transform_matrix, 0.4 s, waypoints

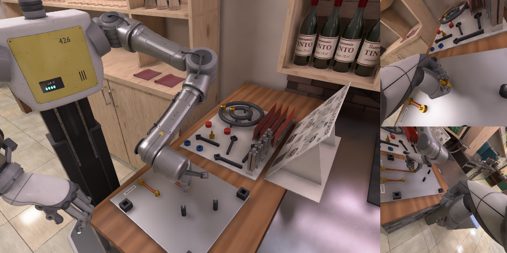R 565 -176 221, 0 -1 -100, 64 77 0, 38, tips 14 24 134, 25 78 135, 6 78 135, -11 78 131. L 549 165 40, 0 0 -100, 71 -71 0, 16, tips 16 -35 134, 26 -67 135, 7 -67 135, -11 -47 60. Base. Camera 990 -165 676, -63 52 -58, 66 75 -5
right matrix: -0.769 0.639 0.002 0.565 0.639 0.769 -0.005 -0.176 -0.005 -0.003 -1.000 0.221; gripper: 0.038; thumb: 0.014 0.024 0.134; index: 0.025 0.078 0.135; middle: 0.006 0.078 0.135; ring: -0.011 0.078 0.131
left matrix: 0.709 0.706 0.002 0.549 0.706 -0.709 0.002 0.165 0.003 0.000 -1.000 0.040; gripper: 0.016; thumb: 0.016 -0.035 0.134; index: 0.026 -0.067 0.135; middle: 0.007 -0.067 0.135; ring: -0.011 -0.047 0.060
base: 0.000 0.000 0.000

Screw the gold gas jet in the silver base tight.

right matrix: -0.769 0.639 0.002 0.564 0.639 0.769 -0.006 -0.175 -0.005 -0.004 -1.000 0.221; thumb: 0.014 0.023 0.134; index: 0.025 0.078 0.136
left matrix: 0.707 0.707 0.004 0.550 0.707 -0.707 0.003 0.165 0.005 0.001 -1.000 0.040; gripper: 0.022; thumb: 0.015 -0.031 0.135; index: 0.026 -0.072 0.136; middle: 0.007 -0.071 0.136
base: 0.000 0.000 -0.001
